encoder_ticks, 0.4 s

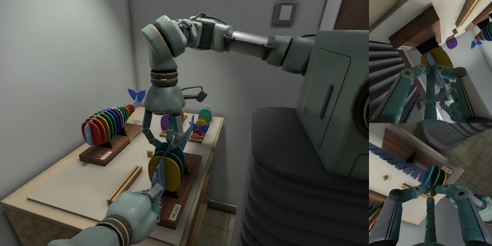R joints 100 9 -92 103 133 -106 37, 419 34 209, 0 0 -100, 0 100 0, 23, tips 0 -20 147, 17 10 146, -17 10 146. L joints 49 60 -70 107 -58 52 -6, 414 124 115, -1 -93 -36, 100 -1 -1, 0, tips 0 12 145, 5 -2 145, -5 -2 145. Torso joints 327. Base. Camera 252 441 472, 25 -86 -43, -96 -29 1
3191,2155,997,3219,3562,847,2463,23,0,-20,147,17,10,146,-17,10,146,2603,2728,1252,3266,1386,2641,1983,0,0,12,145,5,-2,145,-5,-2,145,327,0,0,2048

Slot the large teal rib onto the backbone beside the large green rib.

3164,2151,988,3220,3528,859,2463,24,0,-20,147,17,11,146,-17,10,146,2604,2728,1253,3265,1386,2643,1982,25,0,-11,131,-22,13,120,22,13,120,327,0,0,2048
